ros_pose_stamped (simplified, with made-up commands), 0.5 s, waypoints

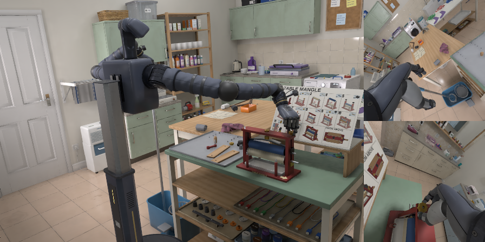R 471 -683 232, 0 -1 -100, -42 -91 0, 12, tips 14 27 124, 15 63 125, 7 44 63, -10 42 57, -22 41 52. L 410 345 512, 0 1 -100, -100 0 0, 75, tips 15 -2 125, 24 -92 125, 6 -92 126, -10 -40 66, -21 -40 59. Base. Camera -815 -1356 701, 63 73 -26, 74 -67 -8
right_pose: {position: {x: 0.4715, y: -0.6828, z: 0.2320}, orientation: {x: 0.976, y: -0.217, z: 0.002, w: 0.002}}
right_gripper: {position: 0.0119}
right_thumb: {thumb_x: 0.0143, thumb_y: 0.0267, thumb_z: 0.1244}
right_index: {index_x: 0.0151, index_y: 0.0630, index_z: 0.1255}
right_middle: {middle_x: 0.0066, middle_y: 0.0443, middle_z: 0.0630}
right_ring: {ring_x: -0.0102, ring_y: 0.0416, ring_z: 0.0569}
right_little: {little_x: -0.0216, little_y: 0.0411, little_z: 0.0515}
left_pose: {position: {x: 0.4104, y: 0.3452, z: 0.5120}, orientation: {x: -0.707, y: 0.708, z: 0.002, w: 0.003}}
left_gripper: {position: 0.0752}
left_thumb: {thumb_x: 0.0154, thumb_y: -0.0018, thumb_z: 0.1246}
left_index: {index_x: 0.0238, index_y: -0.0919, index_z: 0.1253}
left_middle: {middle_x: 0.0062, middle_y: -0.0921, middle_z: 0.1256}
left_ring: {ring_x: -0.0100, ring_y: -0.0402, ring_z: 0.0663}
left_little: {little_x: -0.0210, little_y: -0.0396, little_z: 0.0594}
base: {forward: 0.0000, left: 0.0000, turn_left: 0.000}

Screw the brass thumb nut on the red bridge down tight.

right_pose: {position: {x: 0.4719, y: -0.6822, z: 0.2326}, orientation: {x: 0.917, y: -0.399, z: 0.001, w: 0.004}}
right_gripper: {position: 0.0197}
right_thumb: {thumb_x: 0.0151, thumb_y: 0.0211, thumb_z: 0.1246}
right_index: {index_x: 0.0150, index_y: 0.0705, index_z: 0.1259}
right_middle: {middle_x: 0.0066, middle_y: 0.0443, middle_z: 0.0661}
right_ring: {ring_x: -0.0091, ring_y: 0.0406, ring_z: 0.0580}
right_little: {little_x: -0.0217, little_y: 0.0411, little_z: 0.0529}
left_pose: {position: {x: 0.4105, y: 0.3452, z: 0.5118}, orientation: {x: -0.706, y: 0.708, z: 0.002, w: 0.003}}
left_gripper: {position: 0.0754}
left_thumb: {thumb_x: 0.0154, thumb_y: -0.0017, thumb_z: 0.1246}
left_index: {index_x: 0.0238, index_y: -0.0919, index_z: 0.1252}
left_middle: {middle_x: 0.0062, middle_y: -0.0922, middle_z: 0.1256}
left_ring: {ring_x: -0.0100, ring_y: -0.0403, ring_z: 0.0660}
left_little: {little_x: -0.0214, little_y: -0.0395, little_z: 0.0587}
base: {forward: 0.0001, left: 0.0000, turn_left: 0.001}
